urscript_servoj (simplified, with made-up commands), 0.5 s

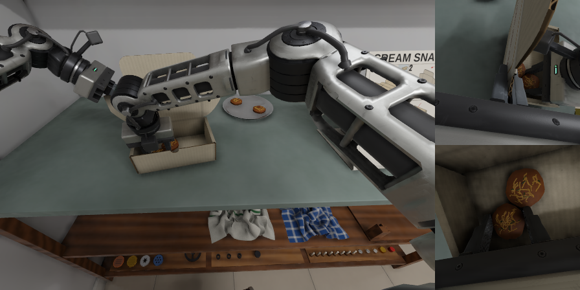R joints 102 -2 -110 74 -89 70 -104, 506 67 22, 28 0 -96, 1 -100 1, 47. L joints 91 31 -80 56 -52 77 -66, 583 101 147, 1 -74 -67, -100 -1 0, 3. Torso joints 345. Base. Camera 121 -19 365, 72 -17 -67, -23 -97 0
right: servoj([1.7765, -0.0414, -1.9131, 1.2869, -1.5526, 1.2273, -1.8185])
right: rq_move(145)
left: servoj([1.5827, 0.5388, -1.3990, 0.9846, -0.9112, 1.3520, -1.1470])
left: rq_move(249)
set_torso([0.345])
set_base([0.000, 0.000, 0.0000])

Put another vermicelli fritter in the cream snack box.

right: servoj([1.8116, -0.0263, -1.8839, 1.3055, -1.5234, 1.2592, -1.8263])
right: rq_move(113)
left: servoj([1.5839, 0.5392, -1.3985, 0.9850, -0.9097, 1.3541, -1.1454])
left: rq_move(255)
set_base([0.000, 0.000, -0.0001])
